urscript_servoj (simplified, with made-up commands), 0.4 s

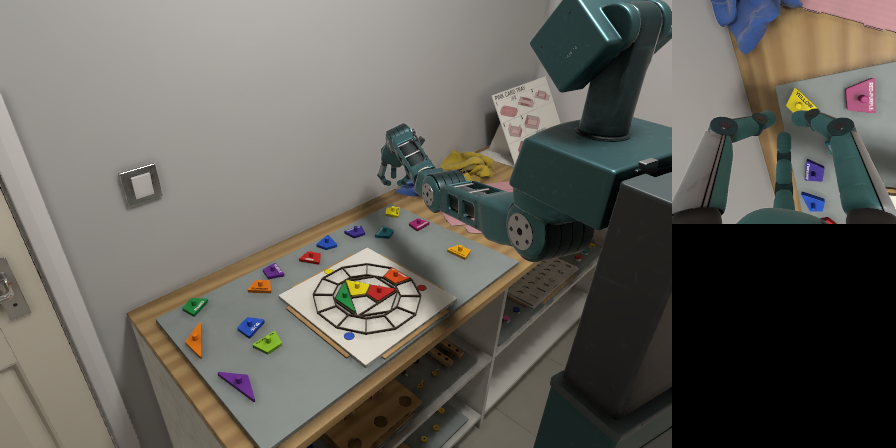R joints 10 69 38 -22 -50 -156, 790 -168 140, 30 -16 -94, -82 45 -34, 22, tips 0 -20 152, 17 10 152, -17 10 152. Torso joints 568. Base. Camera -357 595 785, 78 -37 -51, -45 -89 -4
servoj([0.1668, 1.1992, 0.6637, -0.3810, -0.8792, -2.7166])
rq_move(216)
set_thumb([0.000, -0.020, 0.152])
set_index([0.017, 0.010, 0.152])
set_middle([-0.017, 0.010, 0.152])
set_torso([0.568])
set_base([0.000, 0.000, 0.0000])

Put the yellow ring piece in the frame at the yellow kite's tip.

servoj([0.1668, 1.2031, 0.6679, -0.3787, -0.8862, -2.7205])
set_thumb([0.000, -0.019, 0.152])
set_index([0.016, 0.010, 0.152])
set_torso([0.523])
set_base([0.000, 0.000, 0.0001])
